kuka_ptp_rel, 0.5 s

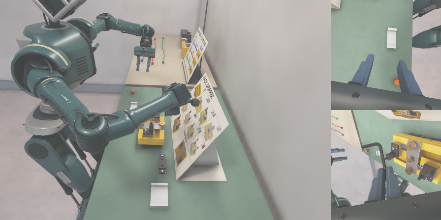R joints 71 48 -70 91 -55 75 22, 459 -110 207, -21 75 -62, 14 -61 -78, 4. L joints 95 85 -96 117 -62 79 -69, 341 292 190, -9 -48 -87, -99 15 2, 43. Torso joints 420. Base. Camera 435 -957 705, 3 85 -53, 100 -1 5

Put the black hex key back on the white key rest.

R: PTP_REL {A1 5.46, A2 4.25, A3 -5.09, A4 2.17, A5 -6.51, A6 5.05, A7 17.76}
R: GRIP(0.5)
L: PTP_REL {A1 -6.14, A2 16.56, A3 -4.65, A4 8.42, A5 -11.74, A6 -10.93, A7 8.99}
SET_torso({t1 -2.0})
